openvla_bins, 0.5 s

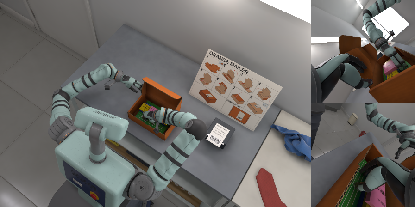R -35 96 1607, 2 44 90, -81 -53 27, 29, tips 13 18 105, 18 60 106, 3 61 105. L -91 -69 1584, 57 60 56, -75 10 65, 29, tips 13 -18 105, 19 -61 106, 4 -58 105. Base. Camera 2300, 1 -48 -87

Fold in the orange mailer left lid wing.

128 128 128 128 128 128 104 128 128 128 128 129 128 128 128 128 159 127 130 128 104 85 97 128 128 128 127 128 128 127 127 128 128 128 128
